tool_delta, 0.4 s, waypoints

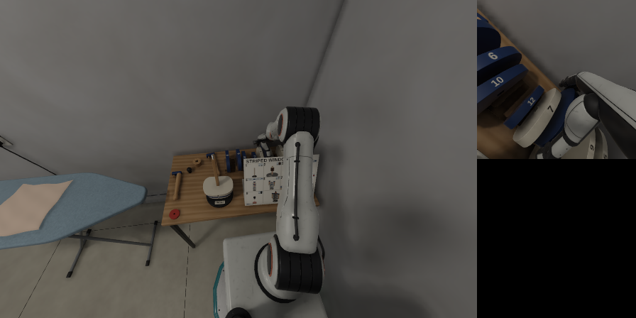R 180 830 755, 14 98 -12, -23 15 96, 136, tips 22 -25 168, 33 169 168, 5 162 173, -22 181 159, -51 170 127. Base. Camera 920, 0 77 64, 100 0 0

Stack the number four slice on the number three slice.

R500499496500499500499t499509503i500499501m501489502r500500500l500500500 B500500500
